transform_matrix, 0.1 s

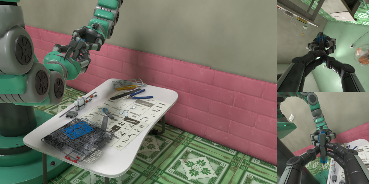R 418 -225 595, -3 100 0, 87 3 -50, 12, tips 0 -15 146, 12 14 146, -12 16 147. L 424 -186 606, 4 -100 0, 93 4 -37, 0, tips 0 6 145, 12 -8 147, -12 -7 146. Camera 705 -923 835, -13 88 -45, 99 15 0
right matrix: 0.500 0.865 -0.035 0.418 0.014 0.032 0.999 -0.225 0.866 -0.501 0.004 0.595; gripper: 0.012; thumb: 0.000 -0.015 0.146; index: 0.012 0.014 0.146; middle: -0.012 0.016 0.147
left matrix: -0.374 0.926 0.043 0.424 -0.020 0.039 -0.999 -0.186 -0.927 -0.375 0.004 0.606; gripper: 0.000; thumb: 0.000 0.006 0.145; index: 0.012 -0.008 0.147; middle: -0.012 -0.007 0.146

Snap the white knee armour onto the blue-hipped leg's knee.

right gripper: 0.000; thumb: 0.000 0.004 0.138; index: 0.012 0.000 0.140; middle: -0.012 0.000 0.140
left matrix: -0.375 0.926 0.043 0.424 -0.020 0.039 -0.999 -0.191 -0.927 -0.376 0.004 0.606; thumb: 0.000 -0.017 0.131; index: 0.012 0.013 0.136; middle: -0.012 0.010 0.137
